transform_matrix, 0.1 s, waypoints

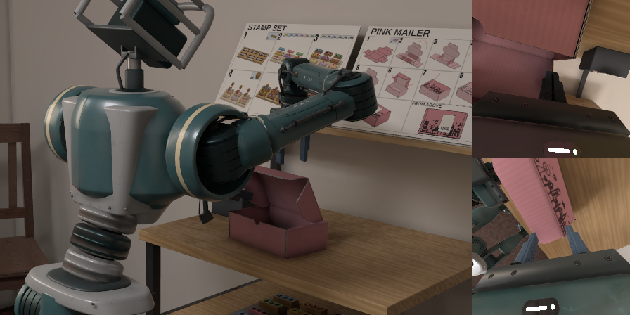R 473 -38 233, 3 5 -100, 96 -27 2, 56. L 476 114 110, 94 -6 -35, 5 100 -2, 2. Base. Camera -906 -1229 567, 69 70 -18, 71 -70 2
right matrix: 0.272 0.962 0.035 0.473 0.961 -0.273 0.045 -0.038 0.053 0.021 -0.998 0.233; gripper: 0.056
left matrix: -0.348 0.053 0.936 0.476 -0.001 0.998 -0.056 0.114 -0.937 -0.021 -0.348 0.110; gripper: 0.002
base: 0.000 0.000 0.000

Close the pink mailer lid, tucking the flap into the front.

right matrix: 0.093 0.996 -0.012 0.477 0.996 -0.093 0.011 -0.008 0.009 -0.013 -1.000 0.229
left matrix: -0.364 0.051 0.930 0.477 0.002 0.999 -0.054 0.115 -0.931 -0.018 -0.364 0.109; gripper: 0.000
